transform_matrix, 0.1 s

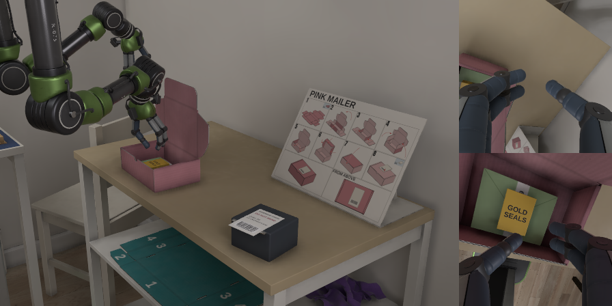R 420 -31 919, 25 -8 -96, 40 -90 18, 34, tips 0 -26 145, 12 25 147, -12 25 147. L 522 234 1073, 25 0 -97, 89 40 23, 25, tips 0 22 145, 12 -20 147, -12 -21 147. Base. Camera -299 -1475 1481, 53 77 -35, 82 -57 0
right matrix: 0.883 0.398 0.251 0.420 0.429 -0.900 -0.083 -0.031 0.192 0.181 -0.965 0.919; gripper: 0.034; thumb: 0.000 -0.026 0.145; index: 0.012 0.025 0.147; middle: -0.012 0.025 0.147
left matrix: -0.390 0.887 0.246 0.522 0.916 0.401 0.004 0.234 -0.095 0.227 -0.969 1.073; gripper: 0.025; thumb: 0.000 0.022 0.145; index: 0.012 -0.020 0.147; middle: -0.012 -0.021 0.147
base: 0.000 0.000 0.000

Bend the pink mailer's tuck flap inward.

right matrix: 0.546 0.716 0.434 0.414 0.813 -0.579 -0.067 -0.050 0.203 0.390 -0.898 0.927; gripper: 0.028; thumb: 0.000 -0.023 0.145; index: 0.012 0.021 0.147; middle: -0.012 0.021 0.147
left matrix: -0.308 0.917 0.254 0.516 0.949 0.316 0.008 0.189 -0.073 0.243 -0.967 1.102; gripper: 0.026; index: 0.012 -0.021 0.147
